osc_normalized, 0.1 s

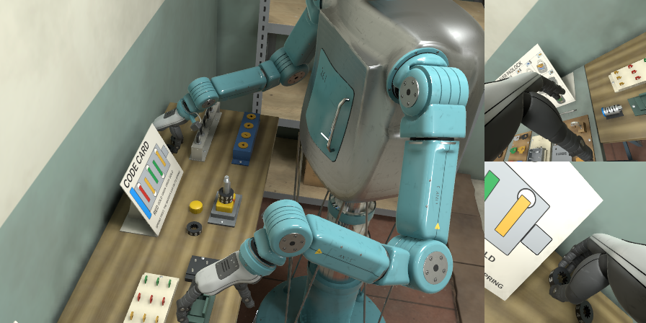R 459 -311 847, 1 0 -100, 92 -40 1, 33, tips 15 22 124, 22 69 125, 4 71 125. L 457 396 1029, 0 0 -100, -100 0 0, 96, tips 15 12 123, 21 -106 124, 4 -106 125. Base. Camera 589 965 1833, -21 -75 -63, -97 24 5

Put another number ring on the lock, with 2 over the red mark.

[-0.024, 0.012, 0.118, 0.000, 0.000, 0.000, 0.62, 0.000, 0.000, 0.000, 0.000, 0.000, 0.000, 0.000, 0.000, 0.000, 0.000, 0.000, 0.000, 0.000, 0.000, 0.000, -1.00, 0.000, 0.000, 0.000, 0.000, 0.000, 0.000, 0.000, 0.000, 0.000, 0.000, 0.000, 0.000]
